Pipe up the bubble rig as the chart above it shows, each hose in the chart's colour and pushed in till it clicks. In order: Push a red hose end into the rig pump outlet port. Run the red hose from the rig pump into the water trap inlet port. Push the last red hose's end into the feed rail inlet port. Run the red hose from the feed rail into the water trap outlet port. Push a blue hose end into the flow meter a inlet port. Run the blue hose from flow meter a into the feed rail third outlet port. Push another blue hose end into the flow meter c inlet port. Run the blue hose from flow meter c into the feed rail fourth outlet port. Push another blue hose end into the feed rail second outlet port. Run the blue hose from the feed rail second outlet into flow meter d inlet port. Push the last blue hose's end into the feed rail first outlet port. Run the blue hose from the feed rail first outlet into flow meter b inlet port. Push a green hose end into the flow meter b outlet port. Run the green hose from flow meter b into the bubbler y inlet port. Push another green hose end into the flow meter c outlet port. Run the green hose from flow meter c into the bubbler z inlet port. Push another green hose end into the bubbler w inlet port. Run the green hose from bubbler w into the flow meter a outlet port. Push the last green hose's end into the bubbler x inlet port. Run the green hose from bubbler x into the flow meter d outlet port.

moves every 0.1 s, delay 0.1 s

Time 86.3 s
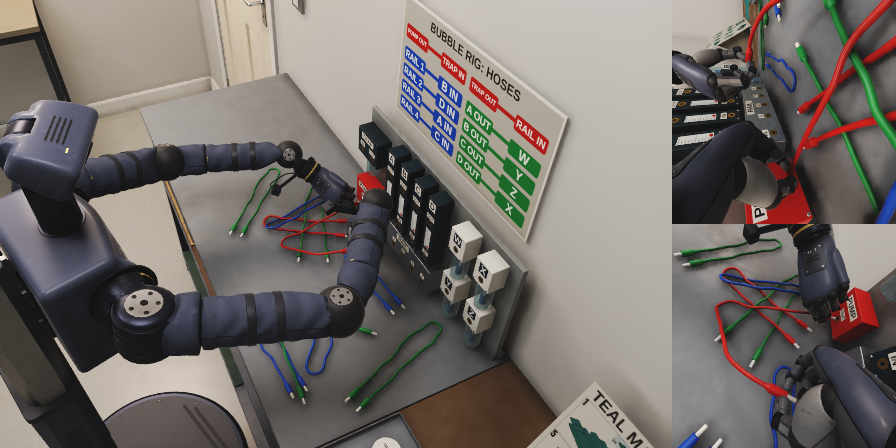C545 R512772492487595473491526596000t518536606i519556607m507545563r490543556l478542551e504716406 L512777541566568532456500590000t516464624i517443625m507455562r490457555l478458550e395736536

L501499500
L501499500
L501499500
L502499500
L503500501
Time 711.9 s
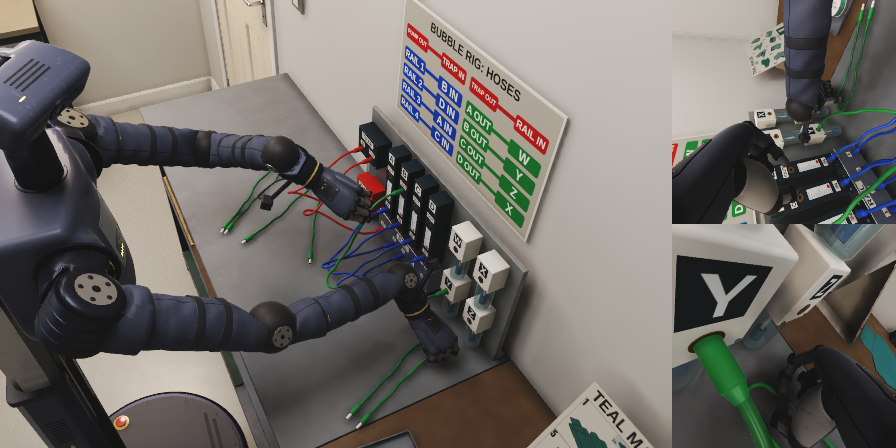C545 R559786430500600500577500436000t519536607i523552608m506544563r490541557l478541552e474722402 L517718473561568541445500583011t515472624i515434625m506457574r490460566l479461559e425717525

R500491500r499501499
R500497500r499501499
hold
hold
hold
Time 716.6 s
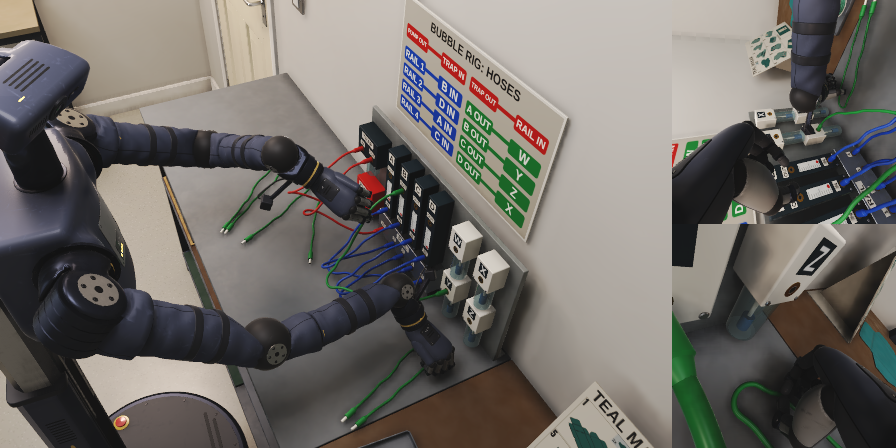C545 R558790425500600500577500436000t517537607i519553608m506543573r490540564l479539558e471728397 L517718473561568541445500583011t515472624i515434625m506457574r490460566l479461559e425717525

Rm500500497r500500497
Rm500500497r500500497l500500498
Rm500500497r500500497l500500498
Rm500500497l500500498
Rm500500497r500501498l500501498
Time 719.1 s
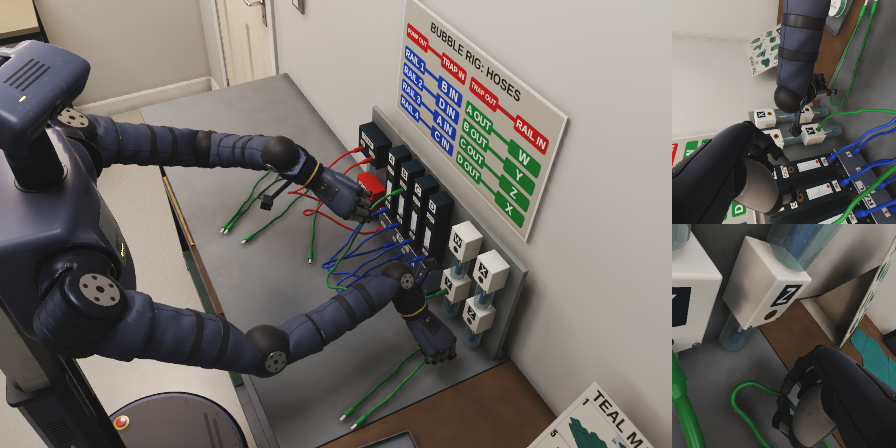C545 R557780425500600500578500437000t517537607i519552608m507545563r490543556l478542551e471729393 L517718473561568541445500583011t515472624i515434625m506457574r490460566l479461559e425717525

R488469499500492500500e498507481
R487466499500492501500
R486465499500492501500
R486465499500492500500
R487465499500491500500
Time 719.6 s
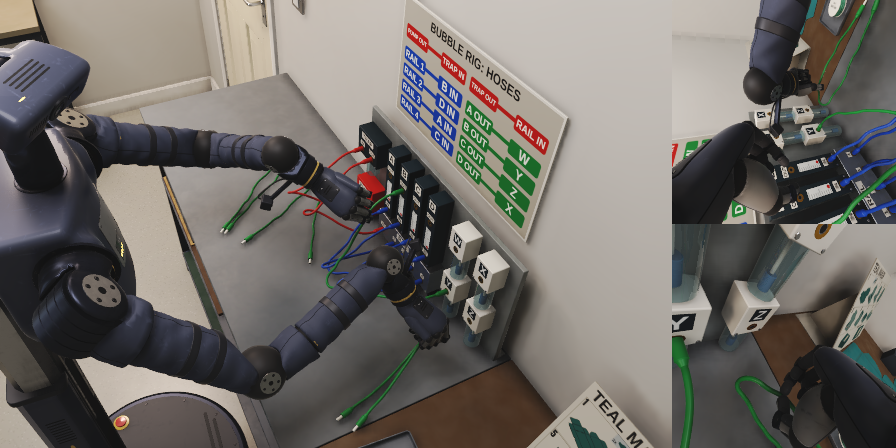C545 R550763424500600500586500449000t517537607i519552608m507545563r490543556l478542551e470733384 L517718473561568541445500583011t515472624i515434625m506457574r490460566l479461559e425717525

R487465499500491501500
R487465499500492501500
R487465499500492500500
R487465499500491500500
R487465500500491501500
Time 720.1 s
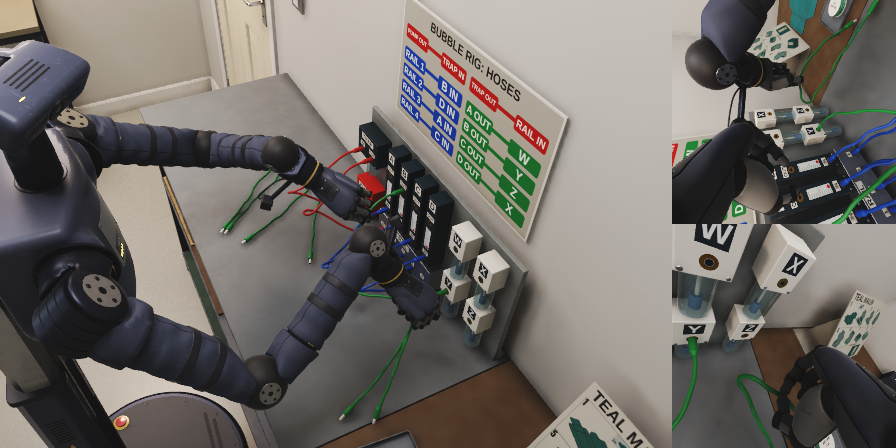C545 R543744424500600500593500463000t517537607i519552609m507545563r490543556l478542551e471732380 L517718473561568541445500583011t515472624i515434625m506457574r490460566l479461559e425717525

R487465499500492501500e509490495
R487466499500492500500e509489495
R488468499500492500500e509489497
R489470500500492500500e511486493
R492475502500494500500e519473477
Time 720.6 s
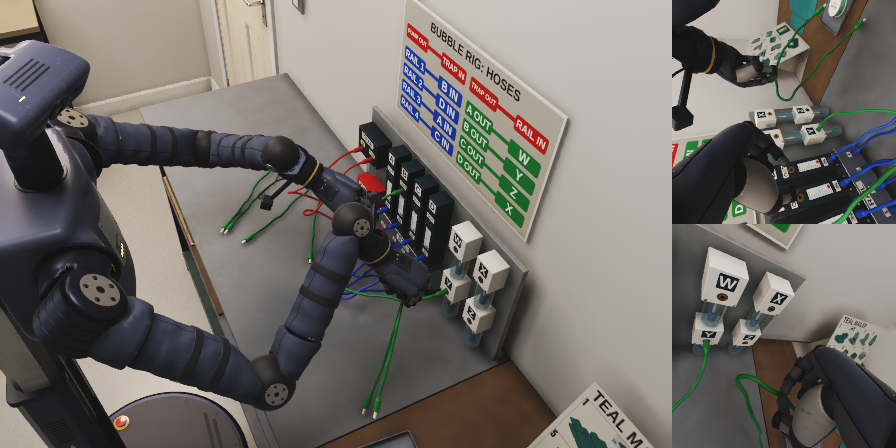C545 R536726423501600500598500478000t517537607i519552609m507545563r490543556l478542551e475728377 L517718473561568541445500583011t515472624i515434625m506457574r490460566l479461559e425717525

R494485500500496500500e521464463
R497495497500499501500e513474472
Re505489489
hold
R500500501
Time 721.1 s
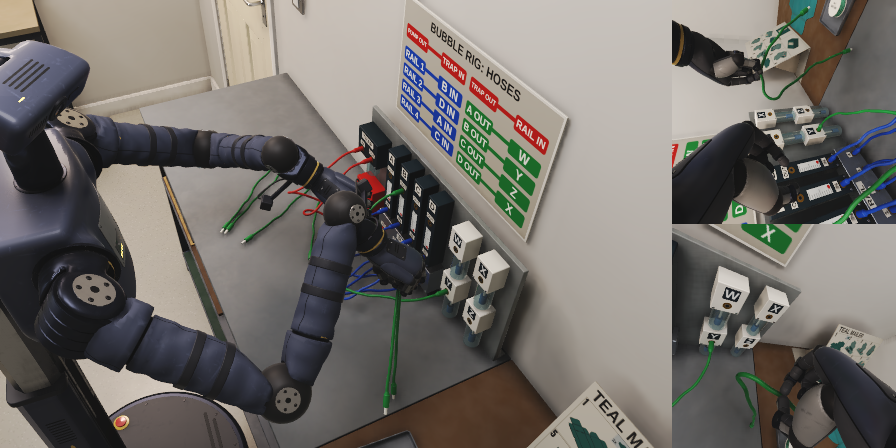C545 R533719423500600500599500484000t517537607i519552609m507545563r490543556l478542551e482716366 L517718472561568541445500583011t515472624i515434625m506457574r490460566l479461559e425717525

hold
hold
hold
hold
hold
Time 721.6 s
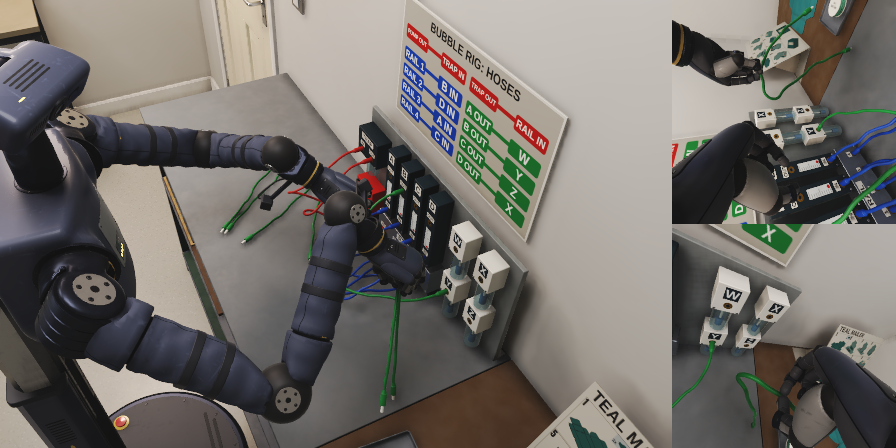C545 R533719423500600500599500484000t517537607i519552609m507545563r490543556l478542551e482716366 L517718473561568541445500583011t515472624i515434625m506457574r490460566l479461559e425717525

hold
hold
hold
R498500499500498500500
R497500499500495500500
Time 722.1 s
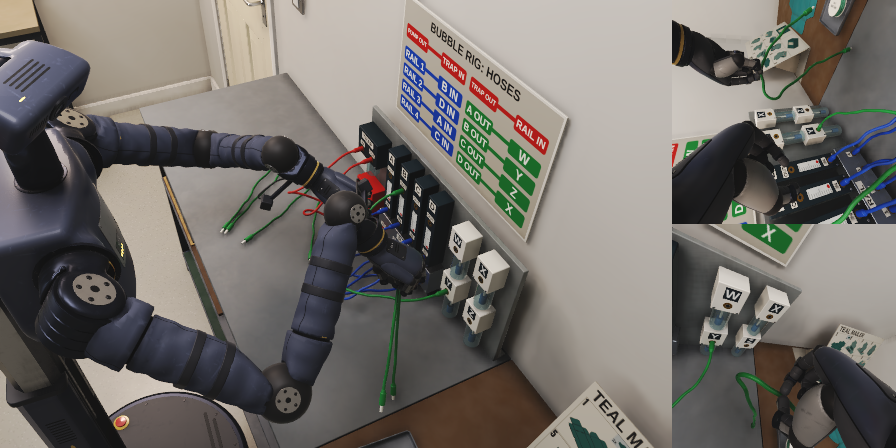C545 R534719423500600500599500484000t517537607i519552609m507545563r490543556l478542551e482716366 L517718473561568541445500583011t515472624i515434625m506457574r490460566l479461559e425717525

R495499499500491500500
R493499498500488500500
R491500498500486500500
R490500498500485500500
R490500498500485500500
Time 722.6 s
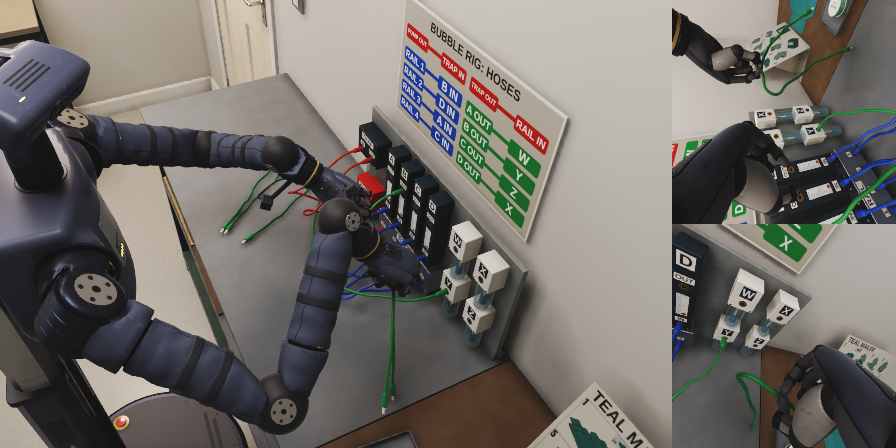C545 R531719422500600500600500502000t517537607i519552609m507545563r490543556l478542551e481717361 L517718473561568541445500583011t515472624i515434625m506457574r490460566l479461559e425717525

R491500497500485501500
R491500498500484501500
R490500498500484500500
R490500498500485500500
R491499497500485500500
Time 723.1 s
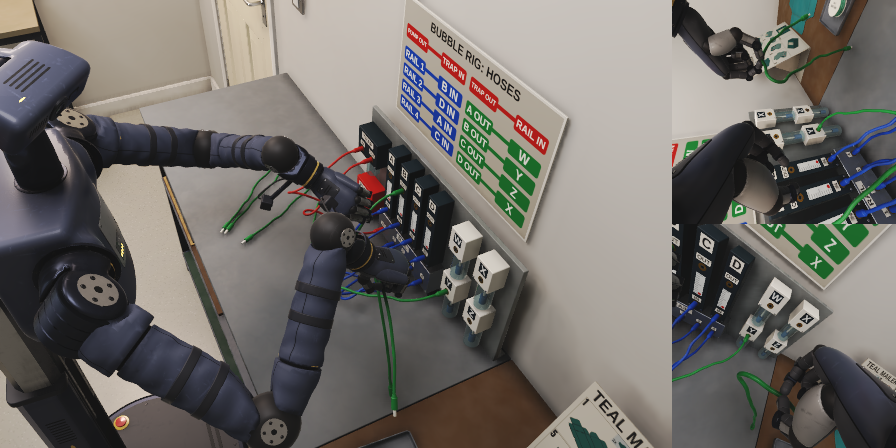C545 R525719421500600500595500530000t517537607i519552609m507545563r490543556l478542551e478718353 L517718473561568541445500583011t515472624i515434625m506457574r490460566l479461559e425717525

R491500498500485500500
R491500497500485500500
R490500498500484501500
R490500498500484501500
R490499498500485500500
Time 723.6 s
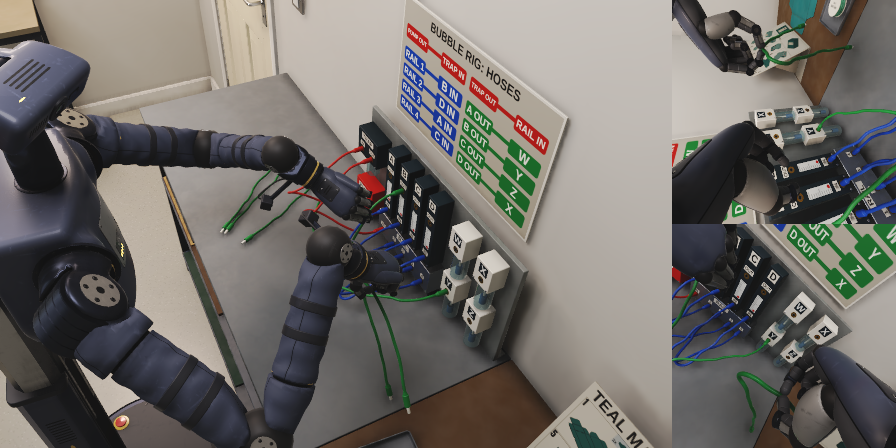C545 R520719420500600500583500556000t517537607i519552609m507545563r490543556l478542551e475718347 L517718473561568541445500583011t515472624i515434625m506457574r490460566l479461559e425717525

R490500497501485500500
R491500497500485500500
R491500498500485500500
R490499498500485500500
R490500497500484500500
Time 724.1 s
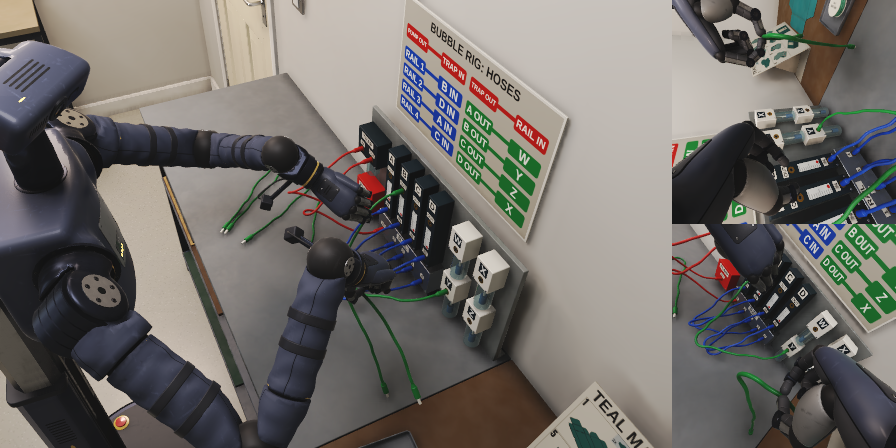C545 R515719418500600500562500579000t517537607i519552609m507545563r490543556l478542551e473718341 L517718473561568541445500583011t515472624i515434625m506457574r490460566l479461559e425717525

R490500497500484501500
R491500497500485501500
R491500498500485500500
R490501497500485500500
R489501497500485500500
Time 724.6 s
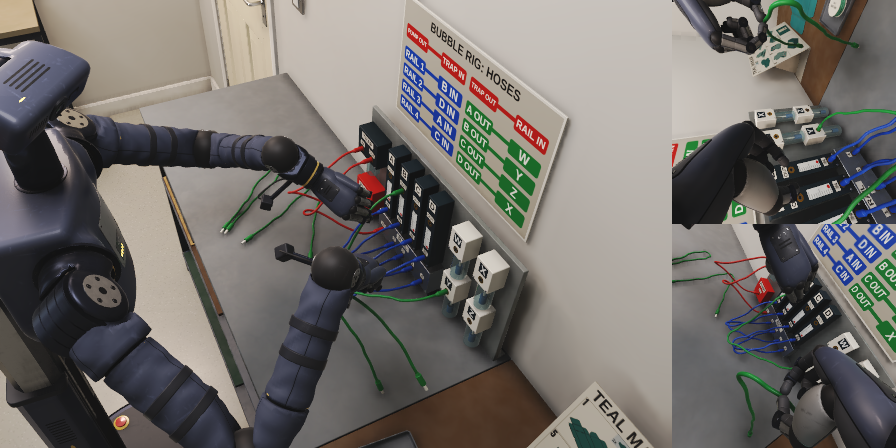C545 R510719417500600500539500592000t517537607i519552609m507545563r490543556l478542551e472718339 L517718473561568541445500583011t515472624i515434625m506457574r490460566l479461559e425717525

R489502496500484500500
R489502496500484501500
R489503496500485501500
R489503495500485500500
R488504495500485500500
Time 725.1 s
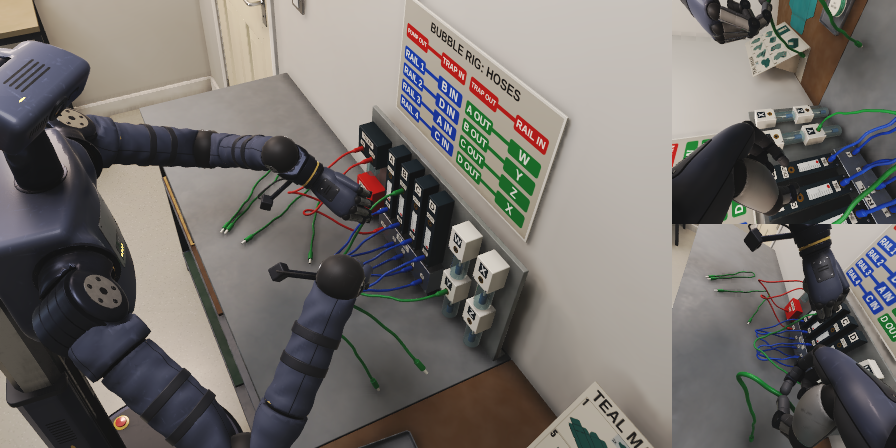C545 R504720415500600500511500599000t517537607i519552609m507545563r490543556l478542551e470718337 L517718473561568541445500583011t515472624i515434625m506457574r490460566l479461559e425717525

R487504495500485500500
R487504495500484500500
R488504495500484500500
R489504495500485501500
R490504496500487501500
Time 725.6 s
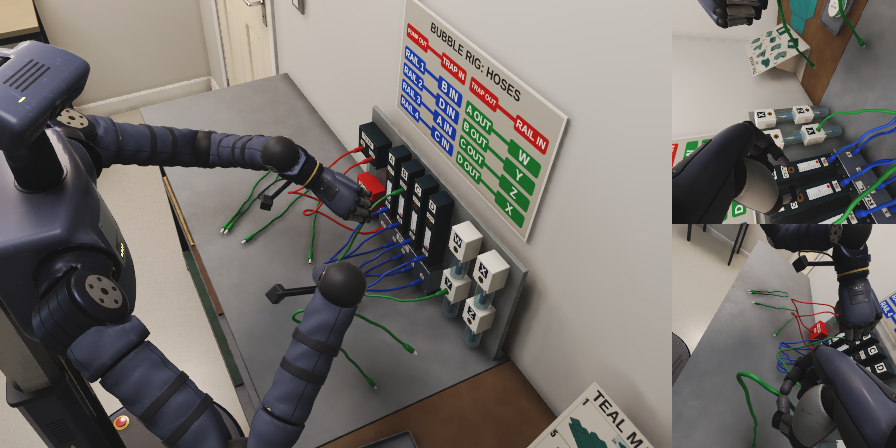C545 R498722412500600500482500598000t517537607i519552609m507545563r490543556l478542551e469718335 L517718473561568541445500583011t515472624i515434625m506457574r490460566l479461559e425717525

R491503496500489500500
R493502497500492500500
R496501498500495500500
hold
R499500500
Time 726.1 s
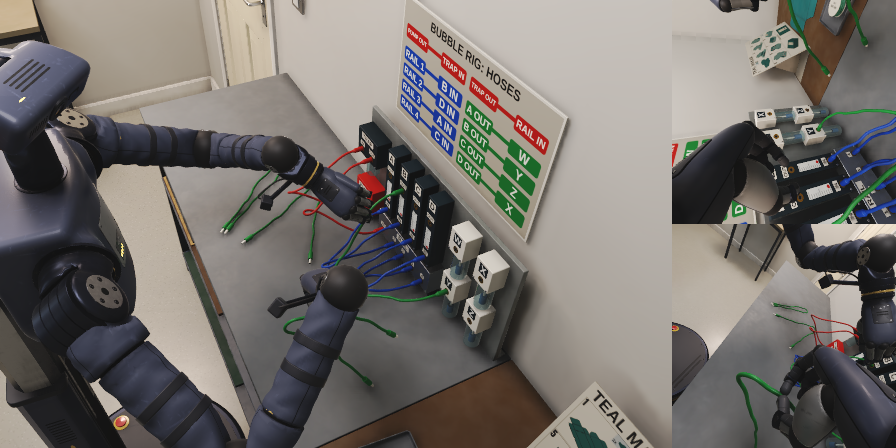C545 R494724410500600500465500594000t517537607i519552609m507545563r490543556l478542551e468718335 L517718473561568541445500583011t515472624i515434625m506457574r490460566l479461559e425717525

hold
hold
hold
hold
hold
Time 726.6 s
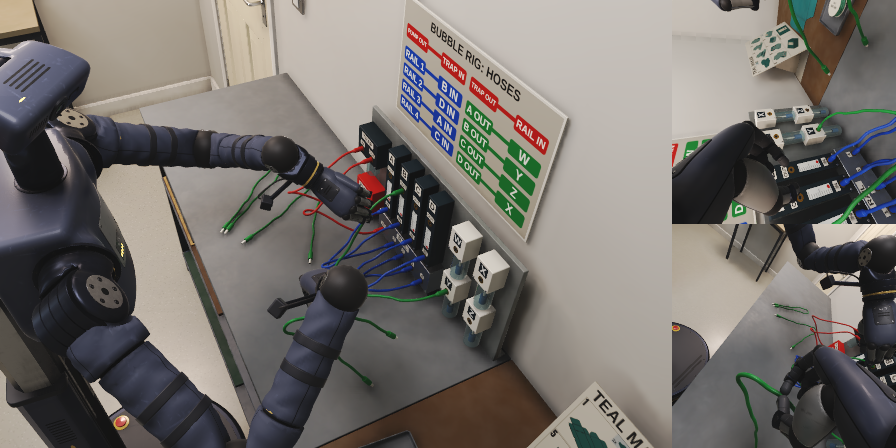C545 R494724410500600500465500594000t517537607i519552609m507545563r490543556l478542551e468718335 L517718473561568541445500583011t515472624i515434625m506457574r490460566l479461559e425717525

R499505501
R497512502
R494521503
R491528505
R487531509500501500500
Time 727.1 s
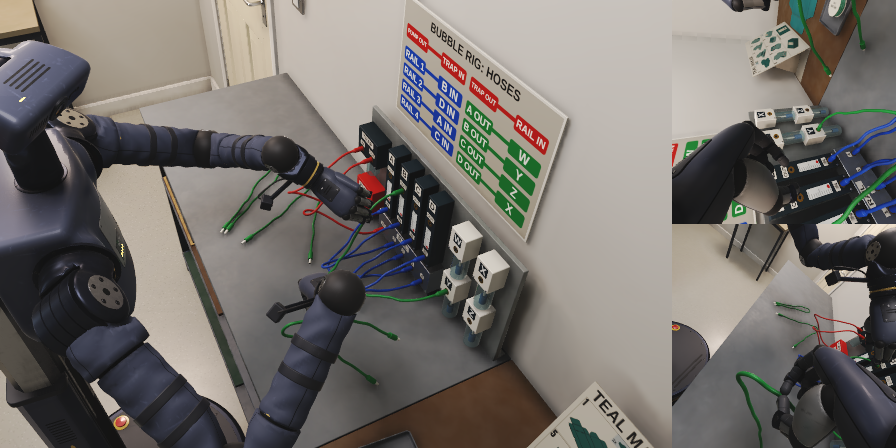C545 R492731411500600500465500594000t517537607i519552609m507545563r490543556l478542551e465722333 L517718473561568541445500583011t515472624i515434625m506457574r490460566l479461559e425717525

R483531512
R479530513500502500500
R478529514500503500500
R479529515500504500500
R480530515500504499500
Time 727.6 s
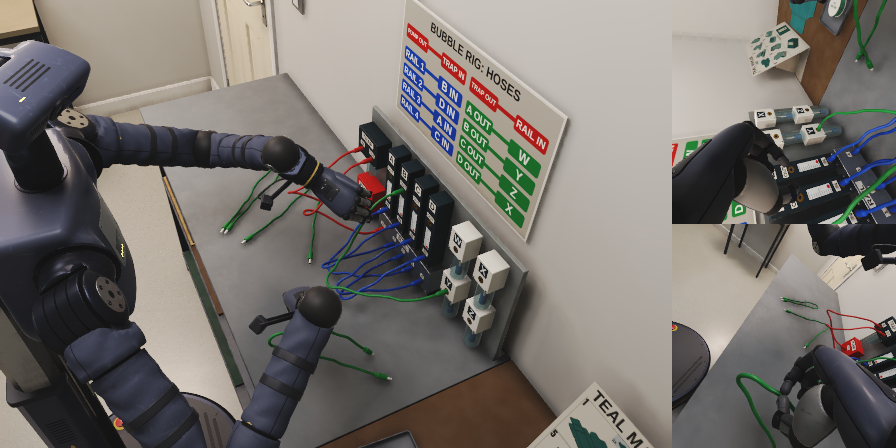C545 R483746417500600500468500595000t517537607i519552609m507545563r490543556l478542551e458728333 L517718473561568541445500583011t515472624i515434625m506457574r490460566l479461559e425717525

R482531515500505499500e482518505
R483531516500506500500
R484532516500507500500
R486532516500508500500
R486533516501508500500
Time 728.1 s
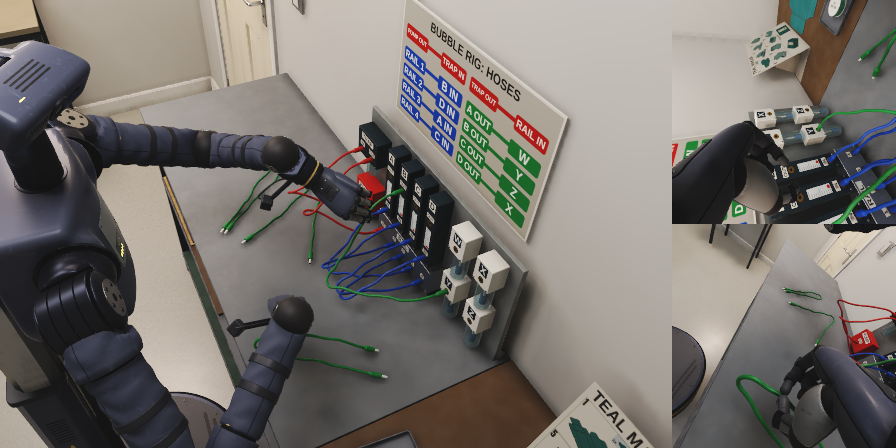C545 R474762425500600500477500597000t517537607i519552609m507545563r490543556l478542551e449737335 L517718473561568541445500583011t515472624i515434625m506457574r490460566l479461559e425717525

R486533516500509500500
R486533515500510499500
R486533514500510499500
R487530512500509500500
R490526510500508500500
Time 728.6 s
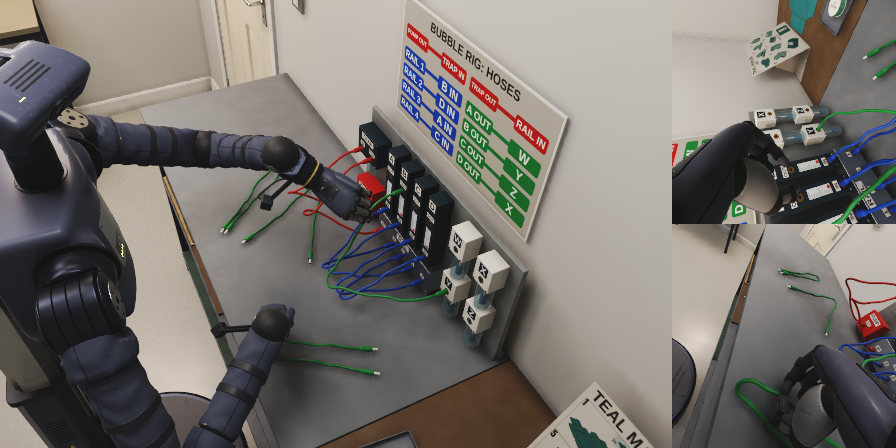C545 R466780433500600500494500600000t517537607i519552609m507545563r490543556l478542551e438745339 L517718473561568541445500583011t515472624i515434625m506457574r490460566l479461559e426717525

R493518506500506500500
R496511503
R498505501500501499500
hold
hold
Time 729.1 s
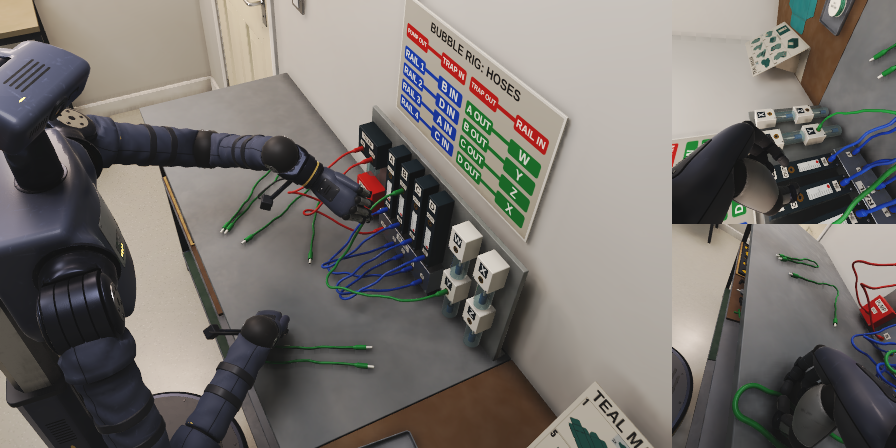C545 R463789436500600499503501600000t517537607i519552609m507545563r490543556l478542551e432748341 L517718473561568541445500583011t515472624i515434625m506457574r490460566l479461559e426717525

hold
hold
hold
hold
Ri502492495
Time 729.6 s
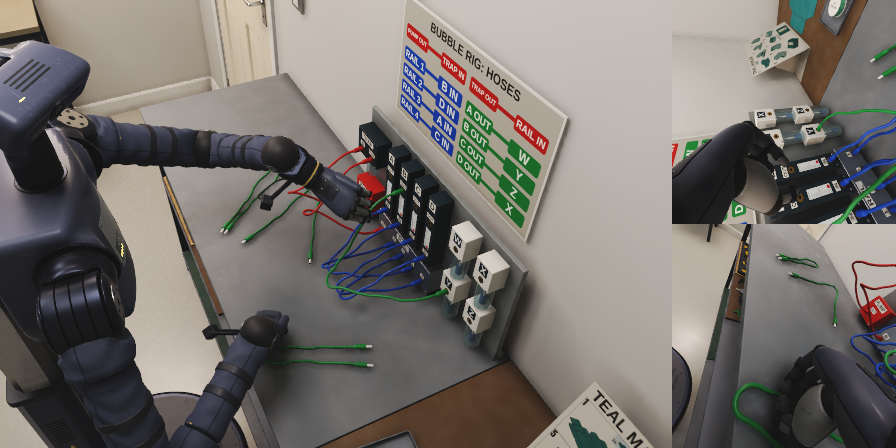C545 R463789437500600500503500600000t517537607i519552609m507545563r490543556l478542551e432748341 L517718473561568541445500583011t515472624i515434625m506457574r490460566l479461559e425717525

Rt500503497i500499497m500500502r500499502l500499501
Rt499492500i498512499m500498507r500498506l501498505
Rt498486499i496519500m500500508r500499506l501497506
Rt499485500i497518500m500500506r500499504l501499506
Rt499491501i498509500m500500505r500500502
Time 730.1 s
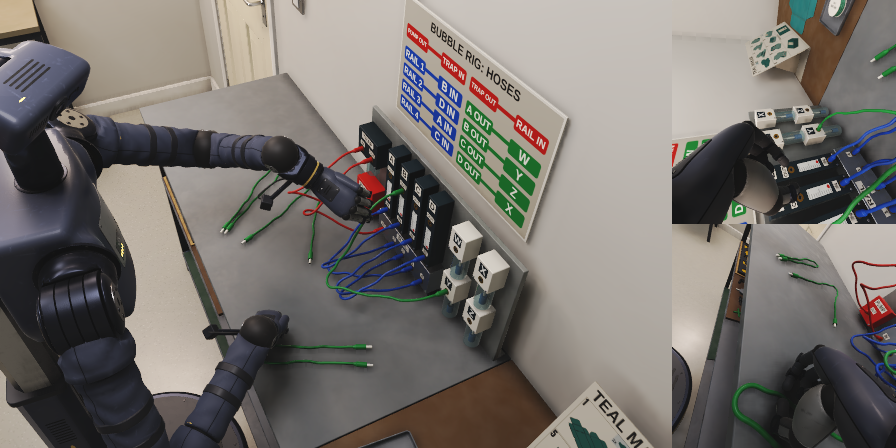C545 R463789437500600500503500600014t517527606i518567608m507544570r490541562l479539556e432748341 L517718473561568541445500583011t515472624i515434625m506457574r490460566l479461559e425717525

Rt500496501r500500502l500500502
Rt500499500r500500502
Rr500500502l500500501
hold
Rr500499501
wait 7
R500499501
R500494500e498501502
